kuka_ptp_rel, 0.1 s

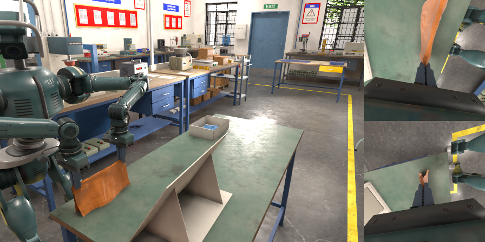R joints 97 28 -107 102 -87 75 -18, 438 -83 123, 0 1 -100, -100 -1 0, 2. L joints 93 36 -102 105 90 -80 -21, 437 130 124, 0 0 -100, -100 -1 0, 2. Torso joints 401. Base. Camera 1140 -503 621, -51 79 -33, 84 55 1

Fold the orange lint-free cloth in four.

R: PTP_REL {A1 0.68, A2 0.64, A3 0.33, A4 3.54, A5 -0.11, A6 0.35, A7 2.88}
R: GRIP(2.9)
L: PTP_REL {A1 0.49, A2 1.60, A3 0.33, A4 3.76, A5 -0.04, A6 -0.58, A7 2.13}
L: GRIP(2.9)
